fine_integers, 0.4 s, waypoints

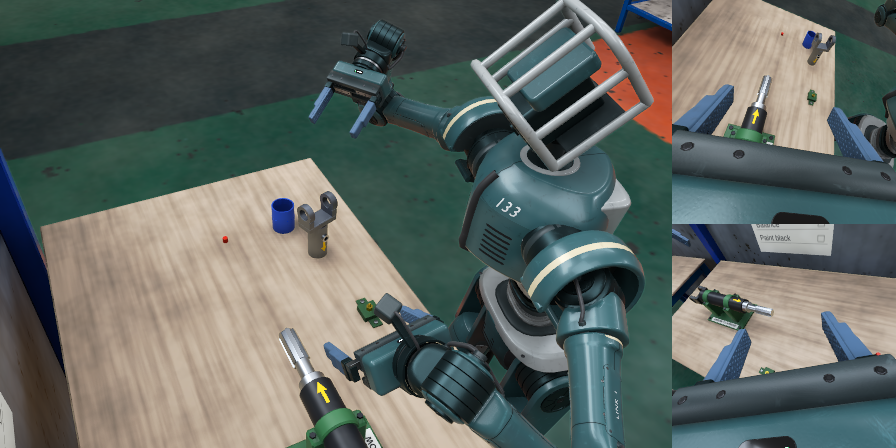R 373 -195 396, 61 63 -49, 72 -70 -1, 83. L 413 281 358, 23 -82 -52, -95 -32 7, 110. Base. Camera 573 798 1021, -15 -74 -66, -98 19 2
37341,-19508,39580,-22219,-9275,-13016,8300,41315,28066,35847,18950,-13068,9960,11000,0,0,0

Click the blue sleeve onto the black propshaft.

38821,-29442,38308,-23399,-8295,-12859,8300,41338,28072,35829,18960,-13069,9951,11000,-11,-12,1
